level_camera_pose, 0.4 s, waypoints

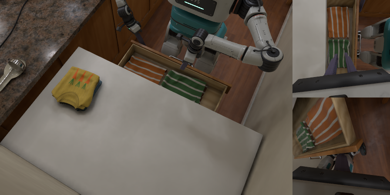R -22 1381 1044, 43 85 -30, -42 48 77, 0. L 194 1190 772, -15 98 9, 33 -3 94, 28. Base. Camera 2121, 0 90 44, 100 0 0
R494845511543585470458548577000 L549797443485598509533497594028 B500500500

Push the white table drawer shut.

R489846499537587466451549572000 L548797443
